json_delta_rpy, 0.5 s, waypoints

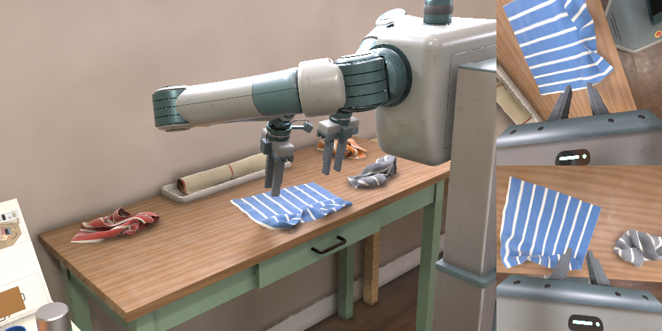R 463 -100 968, 18 0 -98, -8 -100 -1, 37. L 479 135 967, 19 -1 -98, -93 31 -19, 37. Base. Camera -718 1181 1622, 73 -59 -34, -64 -77 -4

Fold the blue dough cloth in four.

{"right": {"position": {"x": 39.4, "y": -11.8, "z": 3.6}, "rotation": {"roll": 0.4, "pitch": 3.5, "yaw": -2.4}}, "left": {"position": {"x": 47.6, "y": -5.7, "z": 4.0}, "rotation": {"roll": -2.6, "pitch": 4.3, "yaw": 24.0}}}
